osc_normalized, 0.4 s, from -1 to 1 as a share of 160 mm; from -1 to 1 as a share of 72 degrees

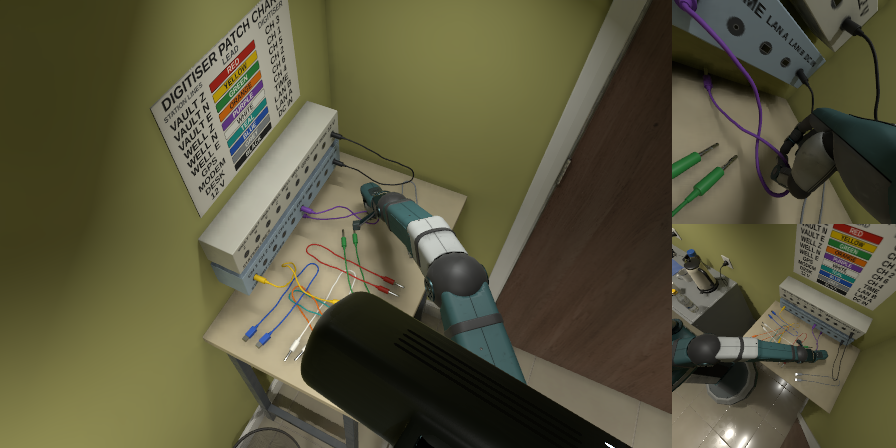R 633 524 904, 11 10 -99, 74 65 15, 0, tips 18 38 106, 19 54 107, 6 45 64. Base. Camera -107 192 2004, 49 29 -82, 46 -89 -4

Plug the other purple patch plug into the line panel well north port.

[0.000, 0.000, 0.000, 0.000, 0.000, 0.000, 0.42, -0.002, -0.072, -0.002, -0.009, 0.061, -0.003, 0.000, -0.004, 0.048, 0.000, 0.000, 0.000]
